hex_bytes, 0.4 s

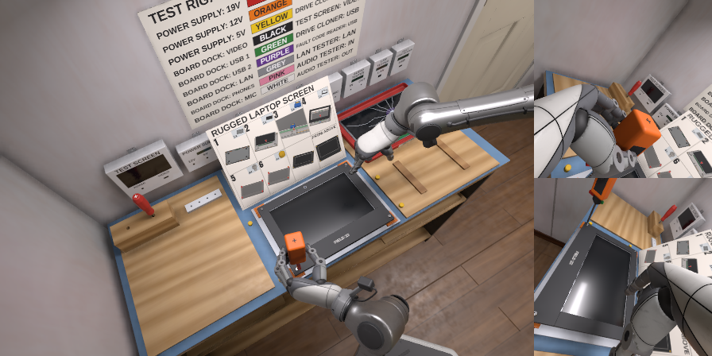R 225 764 500, 13 99 6, -97 14 -19, 71, tips 9 -10 133, 16 107 136, 6 47 80, -11 43 72. L -5 713 234, -20 32 93, 97 -3 22, 36, tips 14 -24 133, 25 -75 136, 7 -76 136, -12 -77 131. Base. Camera 1726, -9 85 53, 99 10 0

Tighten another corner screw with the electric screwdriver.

8008008008008008005208008008008008008008008008008008008008097FD81B81480883ACCA800800800800800800800800800800800800800800800
